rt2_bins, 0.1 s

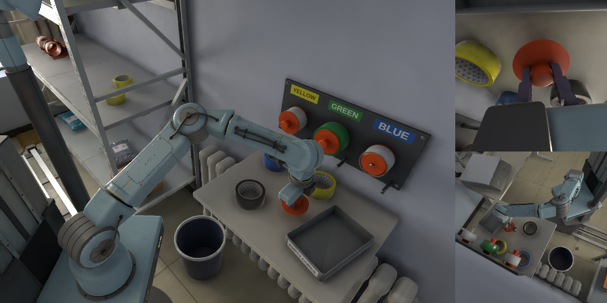R 638 185 67, 10 10 -99, -71 -69 -14, 29. Base. Camera 419 -417 746, -1 77 -63, 100 2 1

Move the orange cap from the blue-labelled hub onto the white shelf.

0 127 129 119 122 134 129 255 128 128 128
